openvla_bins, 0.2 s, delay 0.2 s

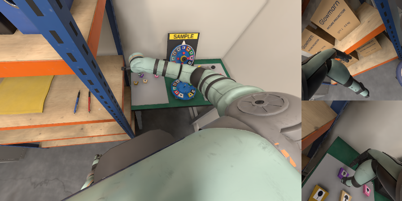R -66 -182 710, -4 45 89, 14 -88 45, 20, tips 12 17 104, 12 63 105, 5 36 62. L -313 404 703, -4 45 89, 42 82 -40, 81, tips 13 10 103, 18 -89 104, 3 -90 105. Base. Camera 903, 4 -45 -89

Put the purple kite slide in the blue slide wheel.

128 128 128 128 128 128 64 128 128 128 128 128 128 128 128 128 128 128 128 128 128 128 255 128 128 128 128 128 128 128 128 128 128 128 128
